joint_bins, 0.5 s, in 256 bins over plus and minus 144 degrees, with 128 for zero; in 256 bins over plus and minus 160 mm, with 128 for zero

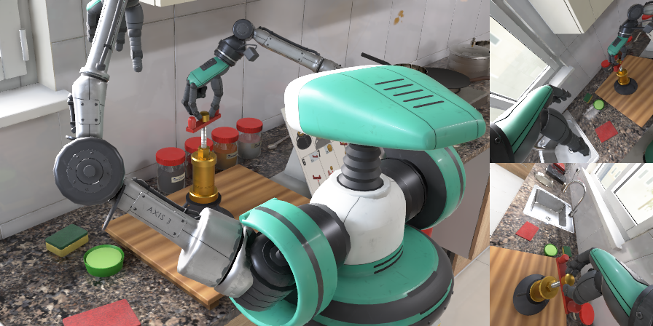R joints 105 40 -82 68 114 -78 -33, 572 -157 371, -1 -1 -100, 43 90 -1, 19, tips 14 29 124, 23 62 124, 7 64 124, -10 40 64, -21 39 58. L joints 126 38 -55 80 91 -115 30, 403 182 632, 0 -1 -100, -96 29 0, 96, tips 15 12 123, 21 -106 124, 4 -106 125, -13 -107 122, -28 -104 102. Torso joints 338. Base. Camera -457 780 972, 61 -64 -47, -71 -70 4

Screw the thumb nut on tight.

137 129 117 145 100 129 196 10 129 129 128 128 127 128 128 127 128 128 128 124 129 128 126 127 129 128 129 128 128 128 255 128 128 128 128 128 128 128 128 128 128 128 128 128 128 128 132 128 128 128
